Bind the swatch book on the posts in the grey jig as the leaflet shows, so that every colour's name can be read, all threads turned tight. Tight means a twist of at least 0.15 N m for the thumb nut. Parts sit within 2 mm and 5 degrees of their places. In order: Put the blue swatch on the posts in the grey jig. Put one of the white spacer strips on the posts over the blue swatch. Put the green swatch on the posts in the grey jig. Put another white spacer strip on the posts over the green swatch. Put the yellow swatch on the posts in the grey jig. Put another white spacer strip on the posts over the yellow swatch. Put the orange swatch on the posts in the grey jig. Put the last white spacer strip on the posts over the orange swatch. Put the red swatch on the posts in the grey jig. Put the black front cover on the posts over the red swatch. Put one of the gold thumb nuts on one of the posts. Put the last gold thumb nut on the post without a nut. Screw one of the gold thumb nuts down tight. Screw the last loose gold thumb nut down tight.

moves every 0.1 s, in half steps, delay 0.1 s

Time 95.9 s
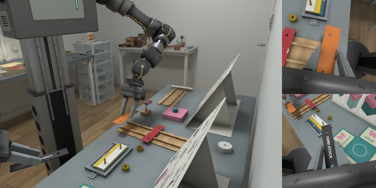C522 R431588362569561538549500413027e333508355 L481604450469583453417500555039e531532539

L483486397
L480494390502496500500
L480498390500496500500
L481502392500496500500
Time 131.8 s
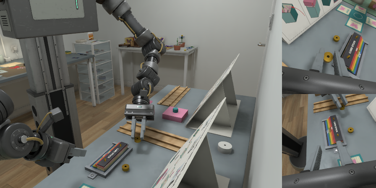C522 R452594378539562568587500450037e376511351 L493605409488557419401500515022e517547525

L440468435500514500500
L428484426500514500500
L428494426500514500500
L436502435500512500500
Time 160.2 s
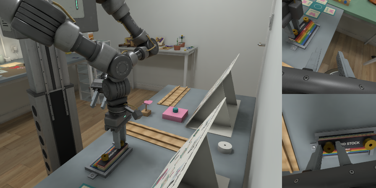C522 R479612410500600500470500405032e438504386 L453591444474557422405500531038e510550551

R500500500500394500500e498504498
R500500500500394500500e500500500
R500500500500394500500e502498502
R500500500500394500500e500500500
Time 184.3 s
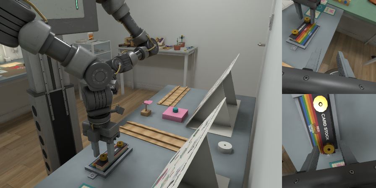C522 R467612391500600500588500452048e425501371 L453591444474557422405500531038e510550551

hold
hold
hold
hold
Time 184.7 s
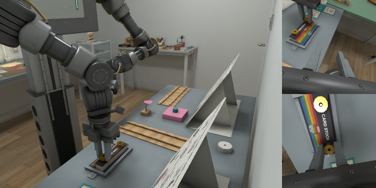C522 R467612391500600500588500452023e425501371 L453591444474557422405500531038e510550551

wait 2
R500498500500542500500
R500500500500586500500
R500500498502602500500
R500500500502604500500
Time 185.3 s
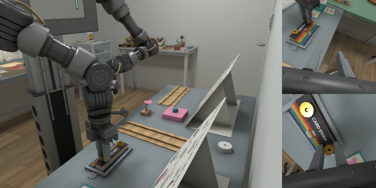C522 R467612391500600500562500422023e424504371 L453591444474557422405500531038e510550551

R500500500500604500500
R500500500500606500500
R500500502500606500500
R500500502500604500500
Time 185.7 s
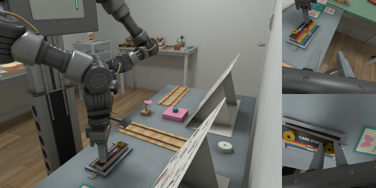C522 R467612391500600500489500401023e419510370 L453591444474558422405500531038e510550551

R500500502500604500500
R502500504500604500500
R502500504500606500500
R502500504500604498500
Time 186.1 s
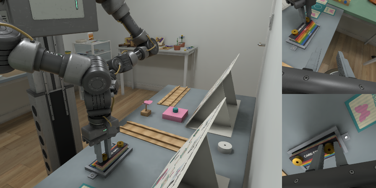C522 R467612390500600499423499437023e416516371 L453591444474558422405500531038e510550551

R500500504500604498500
R501500506502604500500e495512505
R503500506502604500500e500504504
R503500506500602500500e502500502
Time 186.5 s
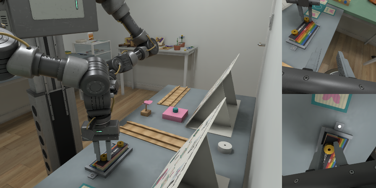C522 R467612390500600499400500509023e414520372 L453591444474558422405500531038e510550551

R503500506500604500500e500504502
R502500504500606498500e500502502
R502500504502604498500e500498500
R502500504502604498500e502502502
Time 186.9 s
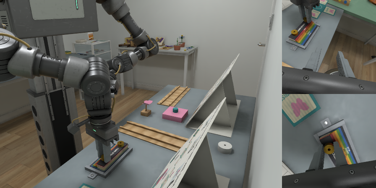C522 R467612390500600499435500576023e414521373 L453591444474558422405500531038e510550551

R502500504500604500500e502500502
R502500502500604500500e502500502
R504500501500602500500e502500502
R502500502500604500500e500504502
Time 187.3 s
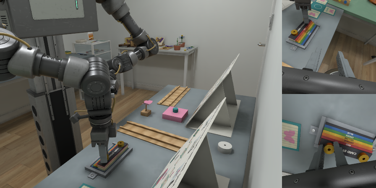C522 R467612390500600500507500600023e414521373 L453591444474558422405500531038e510549551

R502500500500606498500e500502500
R502500500500598498500
R502500500500560500500
R500500500500522500510
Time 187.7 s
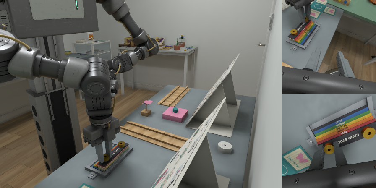C522 R468612390500600500571500571023e414522373 L453591444474557422405500531038e510550551

R500500500500504500509
hold
hold
R500500500500492500500
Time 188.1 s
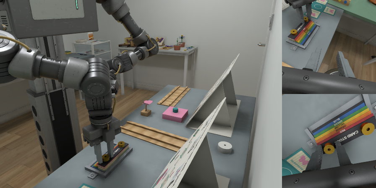C522 R468612390500600500574500567032e414523373 L453591444474557422405500531038e510550551

R500500500500456500500
R500500500500416500500
R498500500500398500500e513472490
R500498500500394500500
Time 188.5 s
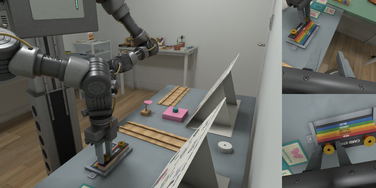C522 R468612390500600500540500591032e415521373 L453591444474557422405500531038e510550551

R500498500500394500500
R500500500500394500500
R500500498500392500500
R500500500500394500500e518470496
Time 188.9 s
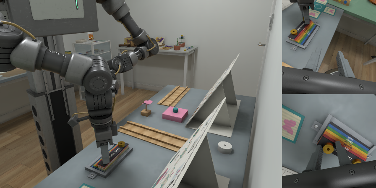C522 R468612390500600500463500593032e417515371 L453591444474557422405500531038e510550551

R500498500500396500500
R500498500500394502500
R500500500500394500500
R500500500500392500500
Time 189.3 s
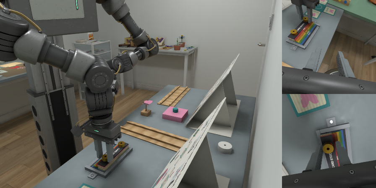C522 R468612390500600500408500540032e421509371 L453591444474558422405500531038e510550551

R498500500500394500500e523468505
R500500500500394500500
R500498500500394500500e510484503
R500498500500392500500e502496500
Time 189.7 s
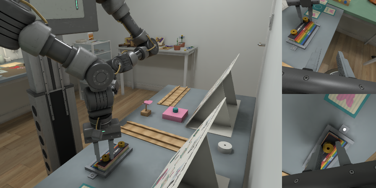C522 R468612390500600500407500463032e425503371 L453591444474557422405500531038e510550551

R498500500500394500500e498500498
R500500500500396500500e504496501
R500500500500394500500e504498501
R500500500500392500500e504498501
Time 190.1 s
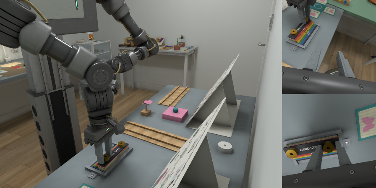C522 R468612390500600500460500408032e425502371 L453591444474558422405500531038e510550551

R500500500500392500500e500500500
R500500500500394500500e500502500
R500500500500394502500e498504500
R500500500500394502500e498500500
